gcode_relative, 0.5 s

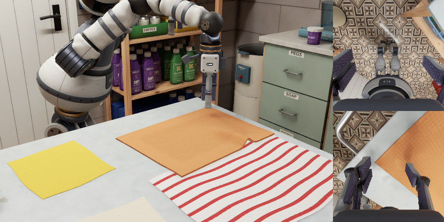R 490 -275 39, 0 -4 -100, 4 -100 4, 66. L 344 -8 196, 0 0 -100, 0 -100 0, 120. Camera 543 -1384 451, -15 91 -38, 99 16 -1

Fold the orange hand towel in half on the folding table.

T1 G91 G1 X1.3 Y2.8 Z-17.8 A-0.2 B-0.4 C0.0 S65.8
